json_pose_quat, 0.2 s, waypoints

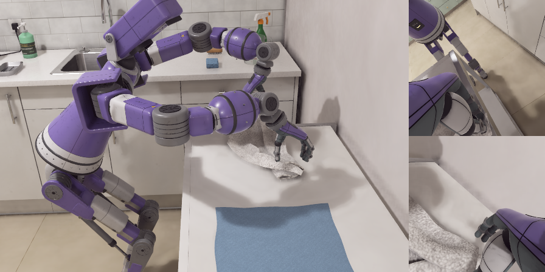R 645 -261 60, -2 0 -100, 98 17 -2, 69, tips 15 5 124, 21 89 125, 4 89 125, -13 89 122. L 594 105 85, 37 0 -93, 93 0 37, 2, tips 14 -32 126, 19 -48 125, 3 -49 126, -13 -46 122. Camera 376 -1399 712, 0 89 -45, 100 -2 -3
{"right": {"position": [0.645, -0.261, 0.060], "rotation": [0.005, -0.642, -0.766, 0.006], "gripper": 0.069, "thumb": [0.015, 0.005, 0.124], "index": [0.021, 0.089, 0.125], "middle": [0.004, 0.089, 0.125], "ring": [-0.013, 0.089, 0.122]}, "left": {"position": [0.594, 0.105, 0.085], "rotation": [0.132, 0.694, 0.694, 0.136], "gripper": 0.002, "thumb": [0.014, -0.032, 0.126], "index": [0.019, -0.048, 0.125], "middle": [0.003, -0.049, 0.126], "ring": [-0.013, -0.046, 0.122]}}

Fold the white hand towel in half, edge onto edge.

{"right": {"position": [0.645, -0.262, 0.049], "rotation": [0.005, -0.642, -0.767, 0.006], "ring": [-0.013, 0.090, 0.122]}, "left": {"position": [0.594, 0.105, 0.084], "rotation": [0.132, 0.694, 0.695, 0.136], "gripper": 0.000, "thumb": [0.017, -0.057, 0.118], "index": [0.020, -0.036, 0.120], "middle": [0.005, -0.041, 0.122]}}
